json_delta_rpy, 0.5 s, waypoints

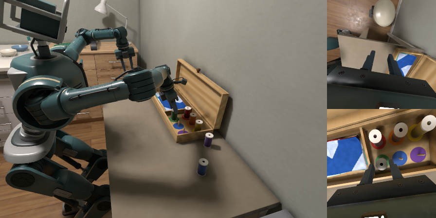R 555 -69 873, 34 0 -94, 1 -100 1, 42. L 386 301 968, 17 0 -98, 98 0 17, 36. Base. Camera 230 -833 1354, 29 81 -51, 95 -30 5

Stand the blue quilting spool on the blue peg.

{"right": {"position": {"x": -4.5, "y": -0.4, "z": 27.6}}, "base": {"forward": -0.1, "left": 0.0, "turn_left": 0.0}}
